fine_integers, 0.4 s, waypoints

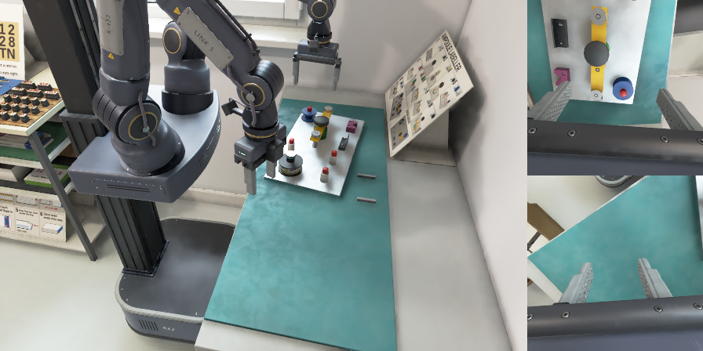R 361 -254 190, 0 0 -100, 48 88 0, 57. L 450 209 193, 1 0 -100, -98 21 -1, 110. Base. Camera 461 -833 714, -12 74 -66, 99 16 0
36126,-25417,19018,-7800,-30416,-23,5747,44997,20858,19348,-19786,24372,-107,10953,0,0,0

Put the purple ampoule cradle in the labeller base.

36175,-25412,19015,-7804,-30424,-15,5747,42321,20654,19085,-19835,24409,-11,10953,7,2,1
